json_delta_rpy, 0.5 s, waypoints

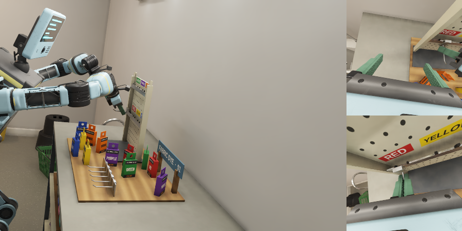R 631 123 1039, 53 32 -78, 13 -94 -30, 3. L 543 265 1092, 56 0 -83, 1 -100 0, 110. Base. Camera 438 -1658 1420, 25 95 -19, 96 -22 17

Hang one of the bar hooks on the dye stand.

{"right": {"position": {"x": 5.4, "y": 0.3, "z": 0.5}, "rotation": {"roll": 0.2, "pitch": -0.3, "yaw": 0.0}, "grip": 0.00}, "left": {"position": {"x": 0.3, "y": -0.6, "z": -0.1}}, "base": {"forward": 0.0, "left": -0.1, "turn_left": 0.0}}
